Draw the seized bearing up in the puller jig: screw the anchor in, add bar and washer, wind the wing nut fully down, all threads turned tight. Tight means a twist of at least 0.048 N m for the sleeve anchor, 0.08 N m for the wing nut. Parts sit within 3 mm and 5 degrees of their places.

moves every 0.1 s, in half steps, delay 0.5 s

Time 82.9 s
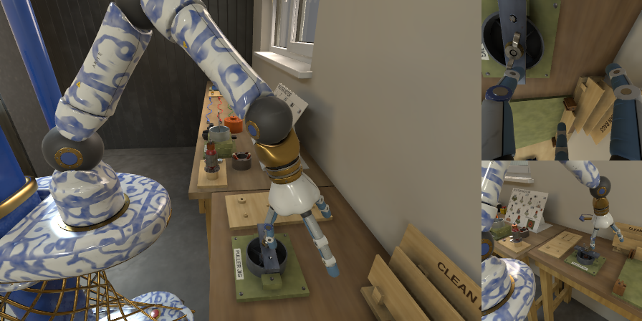C528 R530591331535593492591464478142t500427650i571541647m429541647e452487377

R528500539t500493497
R537500528t500497498
R540500516
R540498500t500505502
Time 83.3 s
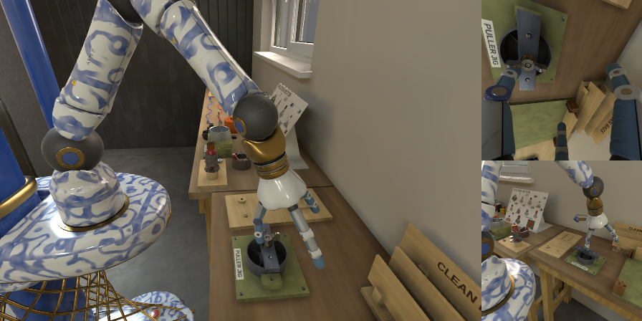C528 R527591337535593492591464479142t500420647i571541647m429541647e449485380

R532498485t500508504
R521498472t500511506
R510498463t500512506
R495500455t500513506
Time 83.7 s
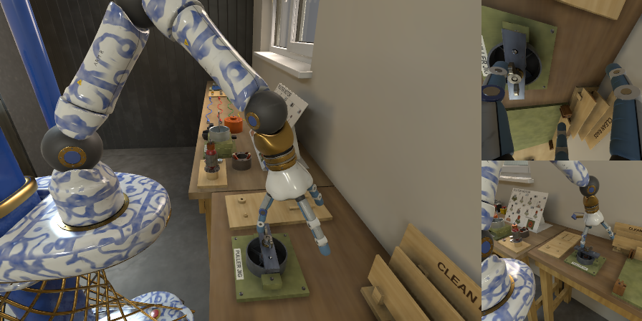C528 R533592342534594492591465479142t500408642i571541647m429541647e452488384

R481500456t500512505
R468500464
R460500476t500501500
R459500490t500497499
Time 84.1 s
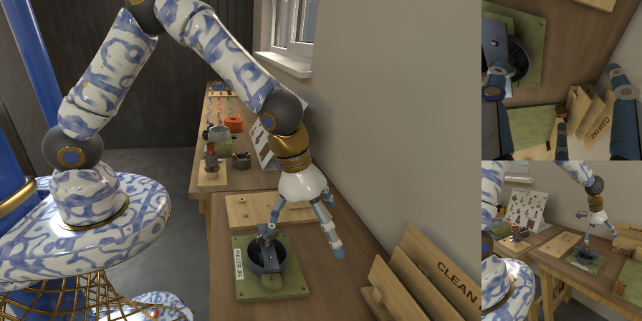C528 R538591338534594492591465478142t500412644i571541647m429541647e456491382

R463500504t500492497
R470502521t500489496
R480502532t500488495
R494500540t500486495e491500525
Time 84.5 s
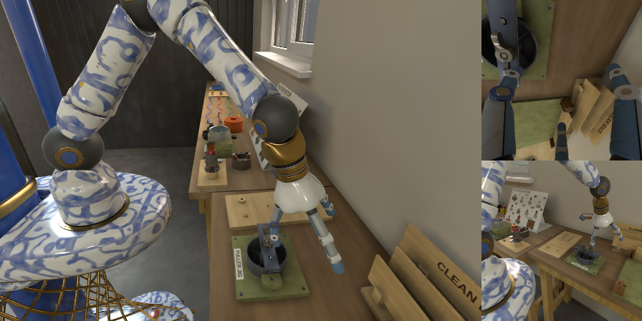C528 R532591332535593492591464477141t500428651i571541647m429541647e454488377

R510500541t500488495e501506528
R524500541t500490496
R533500534
R540500522t500500499
